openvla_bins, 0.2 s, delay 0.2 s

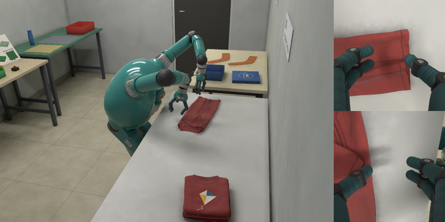R 66 0 2001, -20 83 52, -93 -33 17, 50, tips 0 -34 146, 12 33 147, -12 33 147. L 245 -145 2241, 1 90 45, 57 -37 74, 46, tips 0 32 146, 12 -31 147, -12 -31 147. Base. Camera 997, -4 -89 -46

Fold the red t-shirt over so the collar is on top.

131 122 125 128 128 128 101 128 128 128 128 128 128 128 128 128 128 128 129 128 115 119 94 128 128 128 128 128 128 128 128 128 128 128 128
